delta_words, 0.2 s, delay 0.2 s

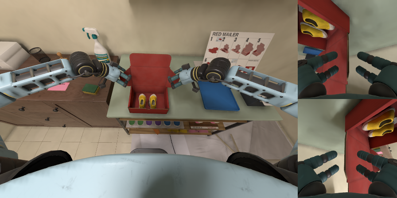R 137 402 377, -51 71 48, -70 -1 -72, 39, tips 19 -28 112, 19 27 112, -19 28 112, -19 -27 112. L -108 403 384, 54 71 44, -64 1 77, 38, tips 19 27 112, 19 -27 112, -19 -27 112, -19 27 111. Base. Head 0 59. Camera 576, 2 86 52, 100 -3 0

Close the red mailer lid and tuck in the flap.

R right 23 up 26 near 19 tipaway 3 ccw 1 tipleft 3 open 1t500499500i500500500m500501501r500500500 L left 26 up 28 near 21 tipaway 3 ccw 1 tipright 3 close 1t500500500i500500500m500500500r500501500 B500500500
